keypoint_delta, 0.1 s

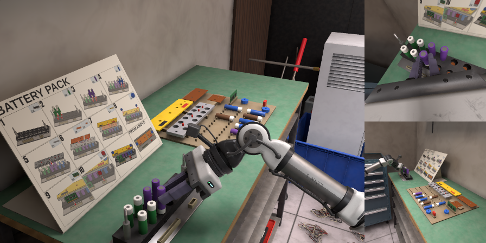R -36 483 605, -81 57 -9, -11 0 99, 17. Base. Camera 557, 0 45 89, 100 0 0

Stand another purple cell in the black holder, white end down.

R500506500499500508501500492 B500500500
